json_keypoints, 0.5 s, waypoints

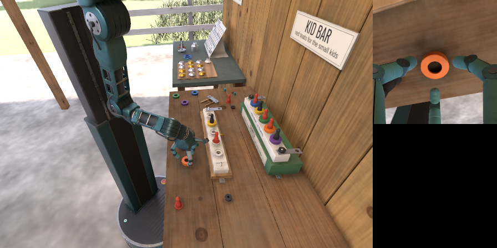R 273 92 38, 0 0 -100, -6 -100 0, 64, tips 0 -40 152, 34 20 153, -35 20 152. Base. Camera 681 -364 747, -51 58 -64, 78 62 -5
{"arm": {"points": [273.0, 91.7, 158.0, 275.1, 133.8, 38.1, 270.5, 50.1, 37.9], "thumb": [0.0, -39.8, 152.3], "index": [34.4, 19.9, 152.8], "middle": [-35.4, 20.5, 152.3]}, "base": [0.0, 0.0, 0.000]}

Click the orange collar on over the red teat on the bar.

{"arm": {"points": [273.8, 91.9, 137.0, 275.2, 125.9, 17.0, 272.0, 58.4, 16.9], "thumb": [0.0, -31.9, 152.2], "index": [25.4, 14.5, 152.8], "middle": [-28.4, 16.7, 152.3]}}
